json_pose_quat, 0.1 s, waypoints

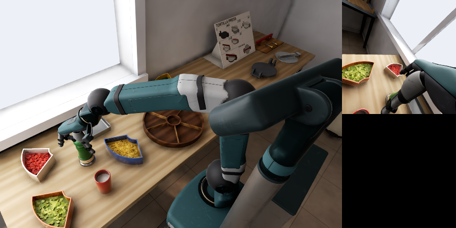R 459 310 1017, -4 5 -100, 86 51 -1, 69, tips 15 -11 123, 16 102 125, 6 44 74. Camera -64 457 1645, 46 -55 -69, -72 -69 7
{"arm": {"position": [0.459, 0.310, 1.017], "rotation": [0.029, -0.492, -0.870, -0.011], "gripper": 0.069, "thumb": [0.015, -0.011, 0.123], "index": [0.016, 0.102, 0.125], "middle": [0.006, 0.044, 0.074]}}

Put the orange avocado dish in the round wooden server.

{"arm": {"position": [0.454, 0.313, 1.011], "rotation": [0.076, -0.545, -0.834, -0.030], "gripper": 0.063, "thumb": [0.015, -0.006, 0.124], "index": [0.016, 0.099, 0.125]}}
